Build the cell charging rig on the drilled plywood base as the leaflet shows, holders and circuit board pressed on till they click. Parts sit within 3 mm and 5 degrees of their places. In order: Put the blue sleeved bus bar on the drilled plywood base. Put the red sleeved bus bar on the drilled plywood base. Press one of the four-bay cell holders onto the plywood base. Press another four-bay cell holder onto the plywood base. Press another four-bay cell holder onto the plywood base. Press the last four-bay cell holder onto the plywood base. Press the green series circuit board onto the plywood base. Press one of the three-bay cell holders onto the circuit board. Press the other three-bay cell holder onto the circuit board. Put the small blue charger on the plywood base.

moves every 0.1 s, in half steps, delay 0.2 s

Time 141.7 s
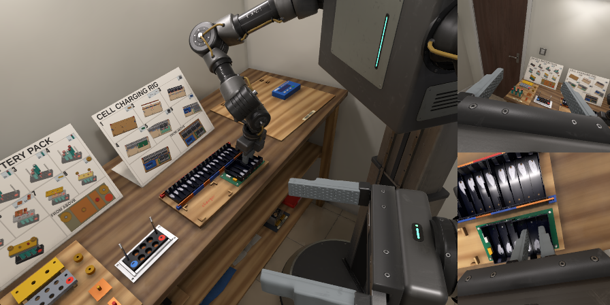C539 R497680458482597515564500577019e474581486 L508563298405507531532505595110e606609282

R498500504
hold
R500504502
R500508502
R500510502
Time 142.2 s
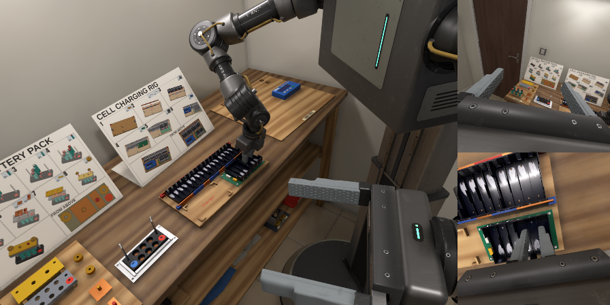C539 R497680459482597514564500577019e474580488 L508563298405507531532505595110e606609282

R500512500
R500514500
R500516502
R500518502
R500518502
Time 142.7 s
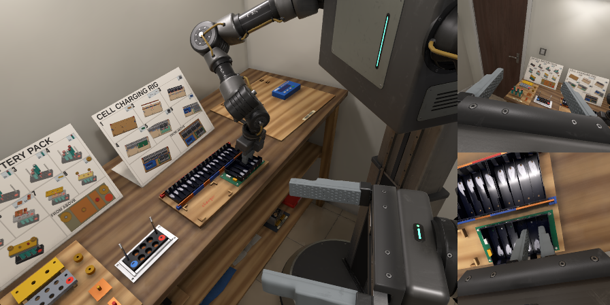C539 R497681459482597514564500577019e474581489 L509563298405507531532505595110e606609282

R500500500
hold
hold
hold
hold
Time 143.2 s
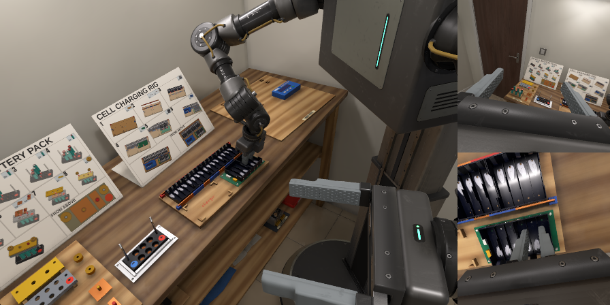C539 R497682459482597515564500577019e475582488 L508563298405507531532505595110e607609282

hold
R500500502500500500510
R500500502500500500509
hold
hold
